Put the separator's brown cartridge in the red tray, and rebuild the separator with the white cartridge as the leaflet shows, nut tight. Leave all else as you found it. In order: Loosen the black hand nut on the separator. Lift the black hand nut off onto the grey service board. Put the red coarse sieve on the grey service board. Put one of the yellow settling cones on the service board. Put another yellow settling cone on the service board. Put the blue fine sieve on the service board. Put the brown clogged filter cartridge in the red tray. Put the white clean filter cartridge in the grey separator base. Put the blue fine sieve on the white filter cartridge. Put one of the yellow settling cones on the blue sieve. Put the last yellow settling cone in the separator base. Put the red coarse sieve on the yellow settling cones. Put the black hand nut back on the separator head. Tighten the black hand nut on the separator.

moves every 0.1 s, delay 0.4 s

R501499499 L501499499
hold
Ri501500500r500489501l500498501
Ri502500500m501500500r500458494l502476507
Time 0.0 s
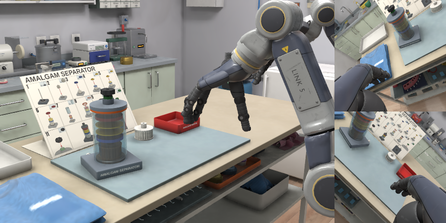C515 R581556533500600500415500552096t515488623i521606624m504606625r487607622l472604602e651564532 L527557441500600500585500448096t515512623i521394624m504394625r487393622l472396602e573574403

Rm502500500r502436467l506446496
Rm502500500r503448447l507438468
Ri501500500r502475456l504461454
Rl502488462
hold
Rr500501495l501501494
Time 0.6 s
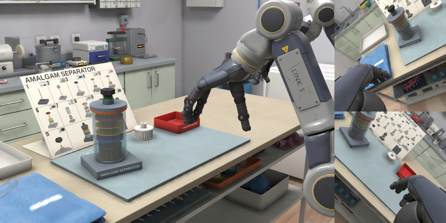C515 R581556533500600500415500552096t515488623i523605624m505606625r488564614l474578609e651564532 L527557441500600500585500448096t515512623i521394624m504394625r487393622l472396602e573574403

Rl500500498 Lt500501499i500498499
Lt500508497i500491496m500495498r500498499
Lt499515492i500484491m500490494r500492495l499495497
Lt501520487i500478485m500481487r500485490l499489492
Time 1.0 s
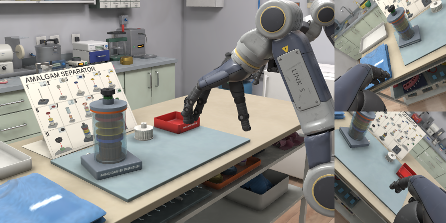C515 R581556533500600500415500552096t515488623i524605624m506606625r490539571l479539562e651564532 L527557441500600500585500448096t515512623i521394624m504394625r487393622l472396602e573574403

Lt502517486m500481486r500483488l498482484
Lt499510491i500489489l499486487
Lt499504495i500495494m500493494r500492494
Lr500494495l499496495
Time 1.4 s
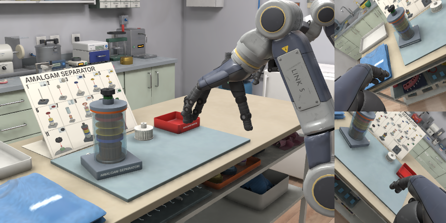C515 R581556533500600500415500552096t515488623i524605624m506606625r490540567l478539560e651564532 L527557441500600500585500448096t515519620i521389622m504389623r487391620l472395602e573574403

Ll499497496
R501497499 L501497499
R501490499e500491500 L501490499e500491500
R501482500e501482499 L501483500e501482500
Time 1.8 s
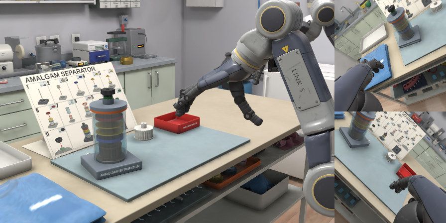C515 R581556533500600500415500552096t515488623i524605624m506606625r490540566l478539560e651564532 L527557441500600500585500448096t515536607i521371608m504371609r487374608l470378587e573574403

R501479500e501479499 L501480499e503479499
R501483499e501483499 L501483499e502483499
R501490499e500490499 L501490499e500490500
hold
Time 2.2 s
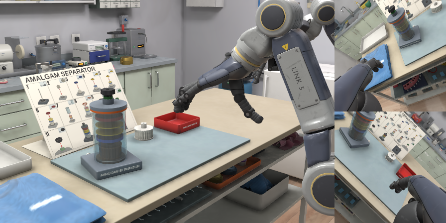C515 R581555533500600500415500552096t515488623i524605624m506606625r490540566l478539560e651563532 L527555441500600500585500448096t515536606i521370607m504369608r487370605l470376585e573572403

hold
hold
hold
R501499498t500501500i500499500m500499500 L501498499501500500500t500500501i500501501m500501501r500501501l500501501
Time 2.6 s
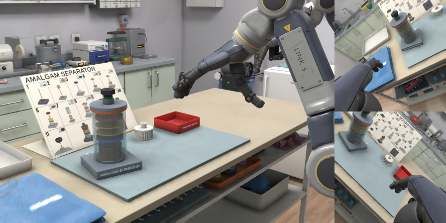C515 R581548533500600500415500552096t515488623i524605624m506606625r490540566l478539560e652556532 L527548441500600500585500448096t515536606i521370607m504369608r487369605l470376585e574565403

R498499497498502502500t500509501i500488501m500491500 L501498499503499499500t500496505i500505505m500505505r500505504l502505505
R494499495495504505500t500512501i500485501m500488500 L500498500506499498500
R489499493492506508500t500514501i500487500m500488500 L500497501510499496500t500495504i500505504m500505504r500505504l501502502
R485499491490508510500t500511500i500489500m500488500 L499496501514498495500t500496503i500504503m500504503r500504504
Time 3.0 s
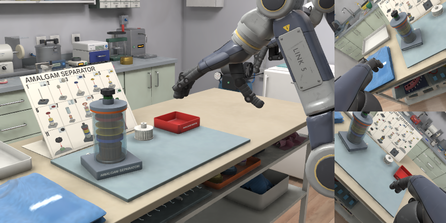C515 R580548534500600500415500552096t515488623i524605624m506606625r490540566l478539560e651556532 L527549441501600500585499448096t515536606i521370607m504369608r487369605l470376585e574565403

R483499490489509511500t500511500i500495500m500488500 L499497502516497494500t500497502i500502501m500501501
R483499490489509511500t500506500i500494500m500489500 L499497502516497494500t500495503i500505503m500503501
R484500490489510511500t500506500i500496500m500495500 L500496502516497494500t500501500i500501501m500501501
R484500490488510512500t500505500i500497500 L500496502517497493500t500496502i500503502m500503501
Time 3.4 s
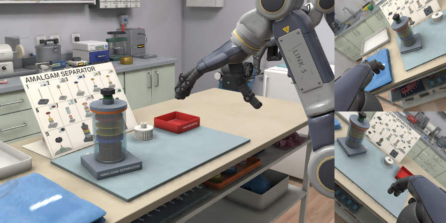C515 R577547532493600493418498557078t515499624i524591625m506595625r490540566l478539560e651557530 L527548442504600509586501449096t515532611i521375612m504374613r487374609l472383593e574566403

R483499489488509512500t501518499i500492500m500493499r500500497l501500498 L500497502517497493500t500487506i500507503m500505502
R483499489489509511500t500504500i500497500m500497500r500500499l501500500 L500497502516497494500t500500499i500499499m501500500
R484500490489509511500t500497500i500501500m501500500 L499497503516497494500m500498500
R486501491490509511500i500503500m500503500r500500501l500500501 L499498503517498494500t500508496i500495498m500497499
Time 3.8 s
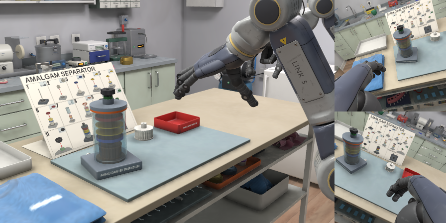C515 R569547527475595479427497568058t515509624i524583625m506582625r490540566l478539560e649561524 L527546444512594533588505454096t515528614i521379614m504377614r487377612l472383592e578567402

R490500493492507508500t500495500 L500498503517498494500
R493499494495504505500m500501500 L501498503516497493500
R497500497498502503500 L500498504516497493500
R500500499 L500498504516497494500
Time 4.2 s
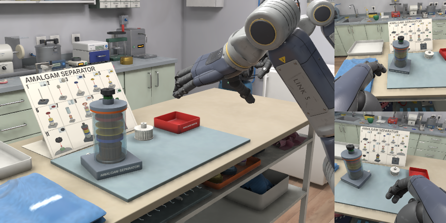C515 R560547522456584467438498578047t515517624i524579625m506579625r490540565l479539559e649566517 L526544446519581555591507459096t514525615i521380614m504379615r487377612l472383592e583570402

L500498503517497494500
L500498503517497494500
L501498504516497494500
L501498504516497493500
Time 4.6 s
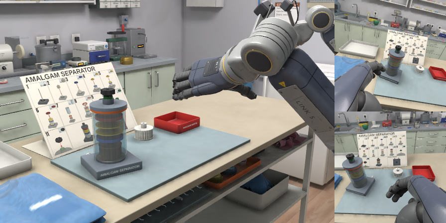C515 R556547520447577464444500583053t515512624i524581625m506581625r490540566l479539559e650568512 L526543448524563574593507464096t515528614i521378614m504378615r487377612l472382592e589572401

L500498504517497493500
L500498504517497494500
L501499504516497494500
L501499504516497494500
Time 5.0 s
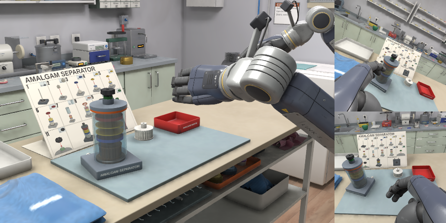C515 R556547520447577464444500583054t515512624i524581625m506581625r490540566l479539559e650568512 L526541451525540588595507470096t515528614i521378614m504378615r487377612l472382592e598574399

L501498504516498494500
L501499504514498494500
L501499503511498496500
L501500502507498497500
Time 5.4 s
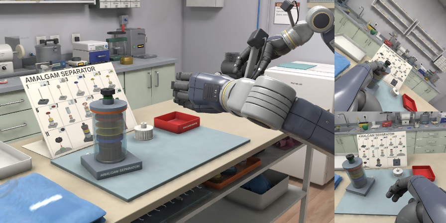C515 R556547520447577464444500583054t515512624i524581625m506581625r490540566l479539559e650568512 L525540453524515596597504476096t515528614i521378614m504378615r487377612l472382592e606575397

hold
hold
hold
hold
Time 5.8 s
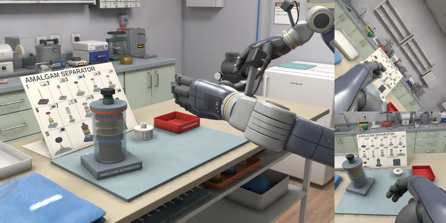C515 R556547520447577464444500583054t515512624i524581625m506581625r490540566l479539559e650568512 L525539455521493598598501479096t515528614i521378614m504378615r487377612l472382592e612575394

hold
R502499499 L502498499
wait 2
L501499500
hold
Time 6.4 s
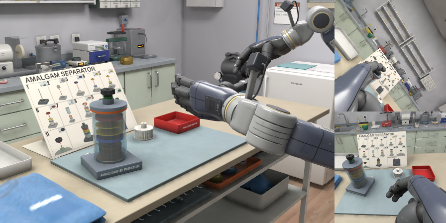C515 R556547520447577464444500583054t515512624i524581625m506581625r490540566l479539559e650568512 L525539455520490598598500480096t515528614i521378614m504378615r487377612l472382592e613575394

hold
B504504498
B511510496
L499500498501500500500 B519517493
L496502498 B527523490
B534529487
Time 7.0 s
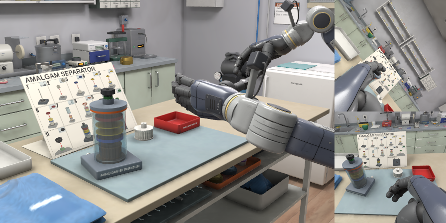C515 R556547520447577464444500583054t515512624i524581625m506581625r490540566l479539559e650568512 L525538455520490598598500480096t515528614i521378614m504378615r487377612l472382592e613575394

B540533485
R499500499 B544537483
B547540481
B550543480
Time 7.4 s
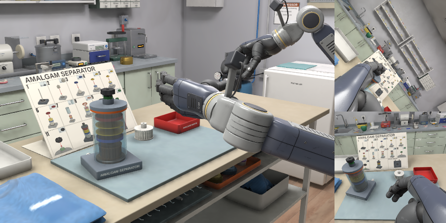C515 R549546520446576465446499584054t515512624i524581625m506581625r490540566l479539559e642568511 L517538456522489597598500478096t515528614i521378614m504378615r487377612l472382592e603575393

B551544480
B551543480
B550542481
B547540482
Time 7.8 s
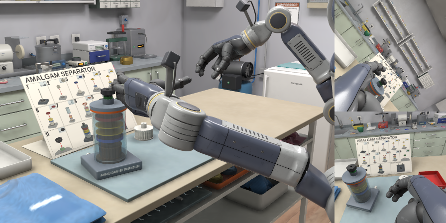C515 R526547522444577469451500587054t515512624i524581625m506581625r490540566l479539559e622568508 L490538461527489596596500473096t515528614i521378614m504378615r487377612l472382592e576575392

B542536484
B537531486
B531527488
B524521490
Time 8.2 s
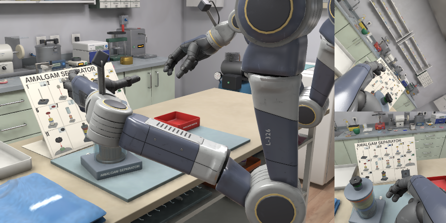C515 R502547525442577472456500590054t515512624i524581625m506581625r490540566l479539559e598568505 L463538466533489594594500467096t515528614i521378614m504378615r487377612l472382592e546575393

B517515493
B509508496
hold
hold
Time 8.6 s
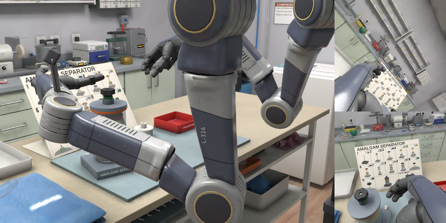C515 R488547528441577474459500591054t515512624i524581625m506581625r490540566l479539559e580568504 L446538470536489592593500463096t515528614i521378614m504378615r487377612l472382592e523575394

hold
hold
hold
hold
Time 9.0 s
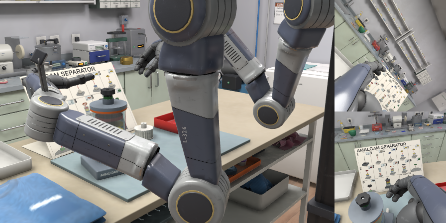C515 R483547529441577475461500592054t515512624i524581625m506581625r490540566l479539559e574568504 L440538472538489592592500462096t515528614i521378614m504378615r487377612l472382592e516575395

hold
hold
hold
hold
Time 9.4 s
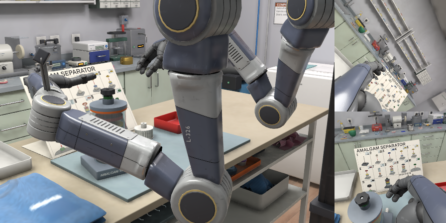C515 R484547530441577475461500592054t515512624i524581625m506581625r490540566l479539559e575568504 L441538472538489592593500462096t515528614i521378614m504378615r487377612l472382592e516575395

R497500499500502498500 L500507503
R493501499500504495500 L500516508
R489502498501507492500 L500527512
R486503498501510490500 L500535516
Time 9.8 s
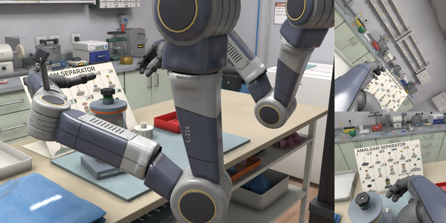C515 R484547529441577475461499592054t515512624i524581625m506581625r490540566l479539559e574568504 L441538472538489592593500462096t515528614i521378614m504378615r487377612l472382592e516575395

R484503498501511489500 L500540518
R483502498501511488500 L500542520
R483502498501512487500 L501542522
R483503498501512487500 L503540524
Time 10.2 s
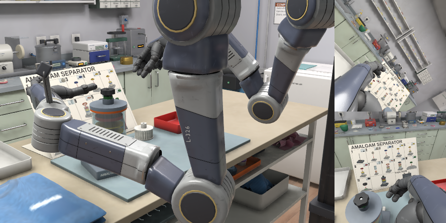C515 R480548529446582480468502595054t515512624i524581625m506581625r490540566l479539559e570565508 L441547476538489592592500462096t515528614i521378614m504378615r487377612l472382592e517575394

R483503497501512488500 L506537527499500500500
R483503497501512488500 L509534530
R483503498500511488500 L511529531
R483503499500511488500 L511522529
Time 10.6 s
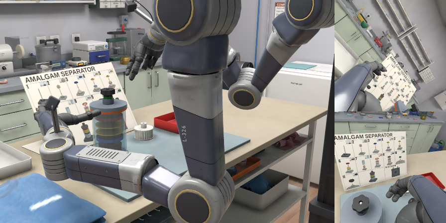C515 R473550529460591489486505599054t515512624i524581625m506581625r490540566l479539559e556557514 L441565486538489592592500462096t515528614i521378614m504378615r487377612l472382592e516575394

R484503498501511489500e471474496 L509514521
R484502496501509490500e477460511 L507508514
R486502498501509489500e481451517 L505503508
R489502502501510489500e478456505
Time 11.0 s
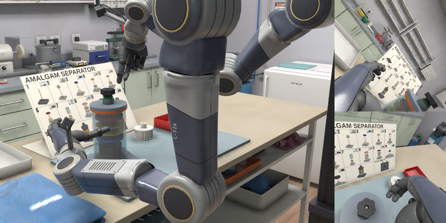C515 R467551529474596495502506600054t515512624i524581625m506581625r490540566l479539559e542547515 L444578498538489592592500461096t515528614i521378614m504378615r487377612l472382592e512575397

R490502500500509492500e479471492
R492501499500506495500
R496500499500503497500
hold
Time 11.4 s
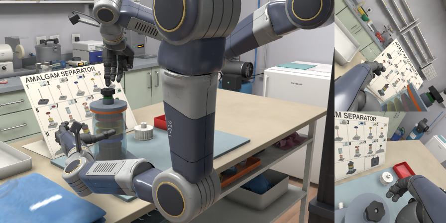C515 R459553528493600500521502598054t515512624i524581625m506581625r490540566l479539559e531531517 L447583505538490592592500462096t515528614i521378614m504378615r487377612l472382592e510575399

hold
hold
hold
hold
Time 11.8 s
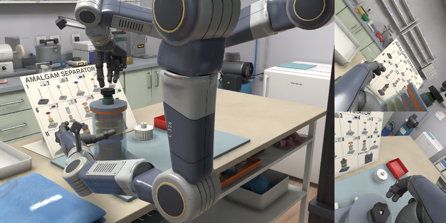C515 R456554528500600500528500596054t515512624i524581625m506581625r490540566l479539559e524522514 L447583505538490592592500462096t515528614i521378614m504378615r487377612l472382592e510575399

R502500500
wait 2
R501501500t500501500i500499500m500499500
R501507499t500505500i500495500m500495500
R502515499
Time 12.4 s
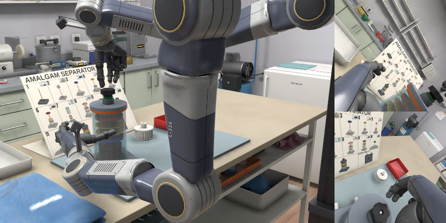C515 R456554528500600500528500596054t515512624i524581625m506581625r490540566l479539559e524522514 L447583505538490592592500462096t515528614i521378614m504378615r487377612l472382592e510575399

R502517499t500505500i500495500m500495500
R502516500t500504500i500495500m500495500
R502509500t500504500i500495500m500495500
Rt500504500i500495500m500495500
